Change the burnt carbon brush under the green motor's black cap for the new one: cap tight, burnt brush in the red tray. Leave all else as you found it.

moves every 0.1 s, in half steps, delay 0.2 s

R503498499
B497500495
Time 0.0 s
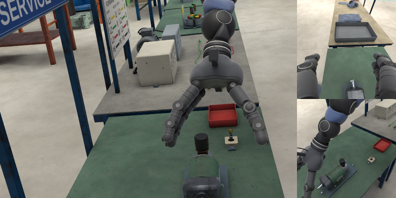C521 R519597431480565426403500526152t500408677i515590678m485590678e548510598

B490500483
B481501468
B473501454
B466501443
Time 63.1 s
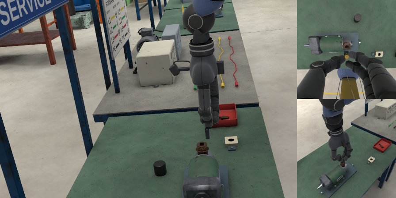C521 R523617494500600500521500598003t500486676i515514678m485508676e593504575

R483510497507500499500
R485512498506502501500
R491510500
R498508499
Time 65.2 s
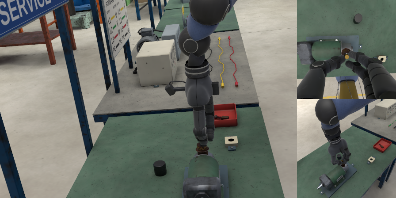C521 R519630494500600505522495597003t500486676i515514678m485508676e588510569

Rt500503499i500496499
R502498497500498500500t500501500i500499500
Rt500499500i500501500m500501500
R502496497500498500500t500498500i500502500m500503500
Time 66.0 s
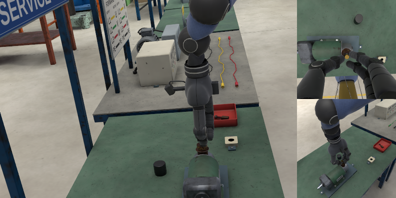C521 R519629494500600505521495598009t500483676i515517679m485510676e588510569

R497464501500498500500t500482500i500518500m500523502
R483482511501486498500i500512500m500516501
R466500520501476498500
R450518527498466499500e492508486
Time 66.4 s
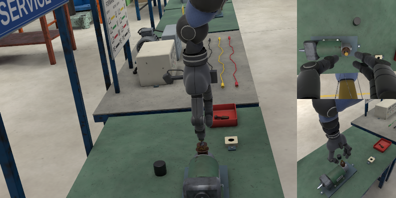C521 R518621495500600504519496598047t500464677i515534678m485532678e590506569

R441530536497458498500
R434540541497452498500
R431548542497450501500
R432552540496452503500
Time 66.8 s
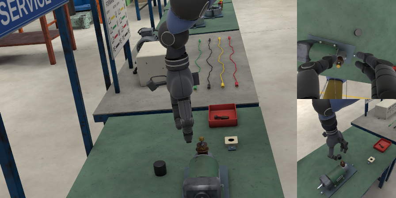C521 R506627502501600503491497600054t500461677i515537678m485537678e589507566

R437554538496454503500
R448552533499462502500
R459548525499470502500
R475538516499480502500
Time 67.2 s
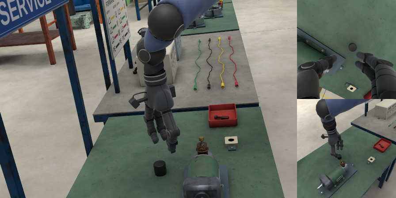C521 R491639511501600501456500590054t500461677i515537678m485537678e584515562

R488526509499490502500
R497512501
R501502498501500503500
hold
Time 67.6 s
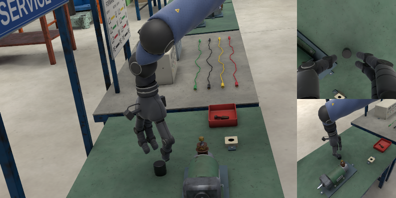C521 R486647515501600500445500583054t500461677i515537678m485537678e581521560

hold
hold
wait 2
R502514497t500505500i500495500m500495500
R502530497
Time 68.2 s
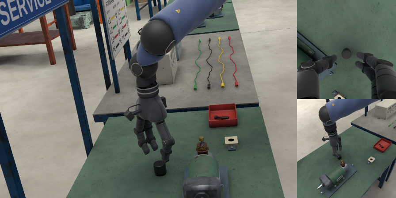C521 R486647515500600500445500583054t500461677i515537678m485537678e581521560

R502540497t500505500i500495500m500495500
R502540497
R504536497t500508498i500494499m500494499
R504524497t500503500i500498500m500498500
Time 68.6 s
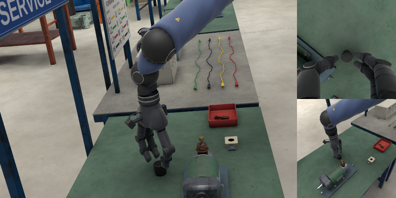C521 R486654514500600500445500583044t500466677i515533678m485533678e580524560

R504510497t500499500i500500501m500501500
Ri500502500m500502500
R501498498
hold
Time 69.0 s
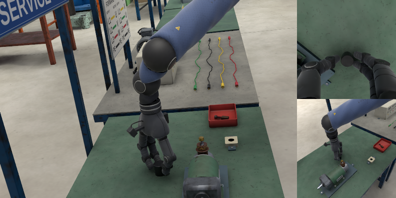C521 R486659514500600501445500583040t500469676i515531678m485531678e579528560

Rt500504500i500496500m500496500
hold
Rt500504500m500496500
Rt500504500i500496500m500496500
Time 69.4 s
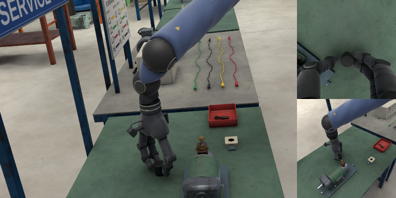C521 R486659514500600500445500583039t500469676i515530678m485530678e578528560

Rt500504500i500496500m500496500
Rt500504500i500496500m500496500
Rt500499500i500496500m500496500
Ri500495500m500501500
Rt500509497i500494498m500494498
Rt500520493i500489496m500487496
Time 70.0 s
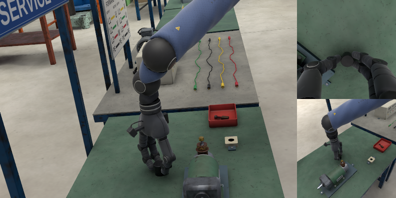C521 R486659514500600500445500583029t500473676i515524678m485525678e578528560

R504494497t500522492i500488495m500486495
R503478499t500517494i500488496m500487496
R503458499500498500500m500486495
R507440495500496500500i500487496m500486496
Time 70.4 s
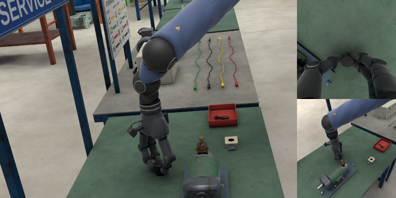C521 R486659514500600500445500583025t500476676i515523678m485524678e579528560

R517430491500492500500
R532420484500484500500
R547414478500476500500
R558414475500468500500t500518494i500486495m500485495
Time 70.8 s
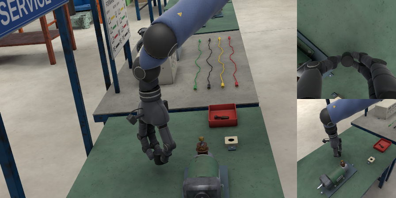C521 R487648513500600500442500581025t500476676i515523678m485524678e582520561

R564418472501464498500t500520492i500484494m500483494
R566426472499464497500t500523491i500482493m500481493
R567434471499464497500t500524490m500480493
R565448470499464497500i500482493
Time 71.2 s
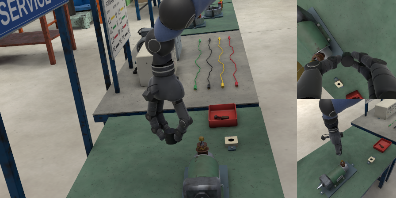C521 R499630508499600500425499566025t500476676i515522678m485524678e591503563

R562460471501466498500e533450486
R550478475501472498500e531450474
R538494480499478497500e524460470
R525512489499488497500e509484480
